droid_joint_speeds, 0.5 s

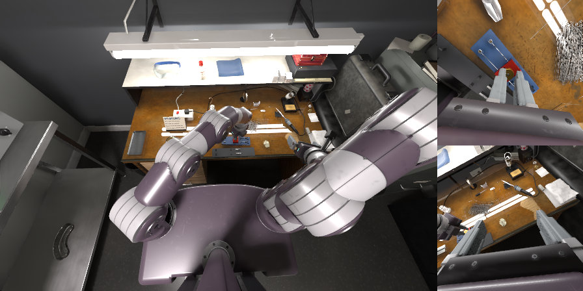R joints 57 -8 54 130 134 49 10, 325 -376 279, 77 -19 -61, -30 -95 -9, 94. L joints -39 75 14 45 -9 42 -100, 501 -136 62, 12 4 -99, 58 -81 4, 18. Torso joints 768. Base. Camera 7 -6 875, 47 -2 -88, -5 -100 0

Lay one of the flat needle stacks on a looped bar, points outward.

[0.00, 0.00, 0.00, 0.00, 0.00, 0.00, 0.00, 0.00, -0.06, -0.42, 0.42, 0.44, -0.84, -0.86, -0.54, 0.81, 0.000, 0.000, 0.000, 0.000]
